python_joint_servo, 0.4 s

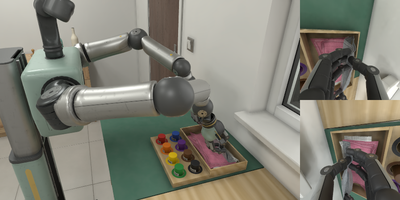R joints 110 38 -122 100 -55 -11 -30, 653 -221 91, 43 0 -90, -90 0 -43, 0, tips 0 -5 143, 23 0 143, 0 12 148, -23 1 144. L joints 106 -1 -115 74 -63 -4 -14, 674 -42 111, 44 0 -90, 90 -1 44, 0, tips 0 4 142, 23 -7 144, 0 -13 147, -23 -3 144. Torso joints 676. Base. Camera 175 -890 721, 23 86 -46, 96 -27 -2
right.servo_j([1.918, 0.659, -2.133, 1.745, -0.959, -0.184, -0.520])
right.gripper.move(0.000)
right.move_thumb(0.000, -0.005, 0.143)
right.move_index(0.023, 0.000, 0.143)
right.move_middle(0.000, 0.012, 0.148)
right.move_ring(-0.023, 0.001, 0.144)
left.servo_j([1.846, -0.022, -2.005, 1.292, -1.106, -0.068, -0.236])
left.gripper.move(0.000)
left.move_thumb(0.000, 0.004, 0.142)
left.move_index(0.023, -0.007, 0.144)
left.move_middle(0.000, -0.013, 0.147)
left.move_ring(-0.023, -0.003, 0.144)
torso.move(0.676)
base.move(0.000, 0.000, 0.000)

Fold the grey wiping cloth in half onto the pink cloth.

right.servo_j([1.923, 0.665, -2.162, 1.782, -0.939, -0.205, -0.498])
right.move_thumb(0.000, 0.006, 0.137)
right.move_middle(0.000, -0.001, 0.143)
right.move_ring(-0.023, 0.000, 0.143)
left.servo_j([1.829, -0.011, -2.008, 1.339, -1.102, -0.102, -0.205])
left.move_thumb(0.000, -0.006, 0.137)
left.move_index(0.023, -0.006, 0.144)
left.move_middle(0.000, -0.002, 0.144)
left.move_ring(-0.023, -0.001, 0.143)
torso.move(0.678)
